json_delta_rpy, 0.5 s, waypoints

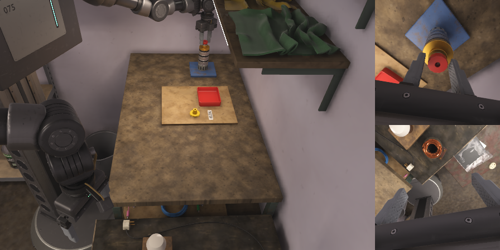R 538 -333 285, 0 0 -100, 0 -100 0, 110. L 378 817 187, 0 0 -100, 47 88 0, 41. Base. Camera 880 -578 929, -28 68 -68, 91 42 4

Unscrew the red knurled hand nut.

{"left": {"position": {"x": -0.6, "y": -0.1, "z": 0.3}, "rotation": {"roll": 0.1, "pitch": 0.2, "yaw": -61.2}}}
